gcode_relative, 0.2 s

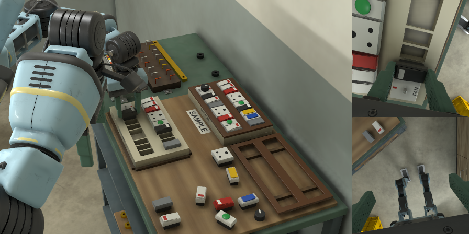R 428 -62 359, 0 0 -100, 0 -100 0, 110. L 403 413 65, -1 0 -100, -91 -41 1, 44. Base. Camera 628 -751 934, -6 79 -60, 100 6 -2

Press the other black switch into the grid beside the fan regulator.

T2 G91 G1 X-0.2 Y0.0 Z-10.8 A0.0 B0.0 C0.0 S34.1
